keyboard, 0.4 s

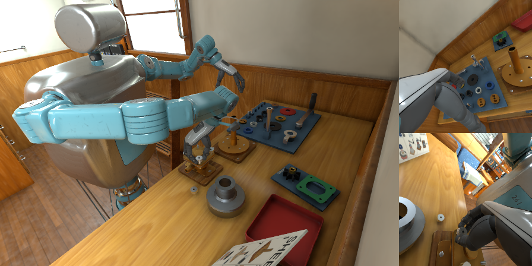R -45 456 556, 0 100 1, -97 0 -24, 15, tips 16 30 124, 25 60 125, 6 60 125. L 105 356 918, 0 100 0, -95 0 31, 96, tips 15 12 123, 21 -106 124, 4 -106 125. Base. Camera 1397, -5 54 84, 100 9 0

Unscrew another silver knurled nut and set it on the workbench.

R> d1 s1 q48 x15
